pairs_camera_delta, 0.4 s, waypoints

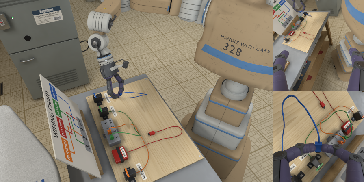R -70 22 895, 31 90 31, -34 41 -84, 8, tips 0 -13 129, 0 12 130. L 483 19 642, -70 13 70, 62 -37 69, 126, tips 0 75 146, 0 -74 147. Base. Camera 779, -2 -69 -72

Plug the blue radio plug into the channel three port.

R: position x=-20 y=+35 z=-23 rotation rx=-4.9 ry=+15.8 rz=-1.6 grip=-8 thumb thumb_x=+0 thumb_y=+14 thumb_z=-10 index index_x=+0 index_y=-24 index_z=-18 | L: position x=+0 y=+0 z=+0 | base forward=+0 left=+0 turn_left=+0.1
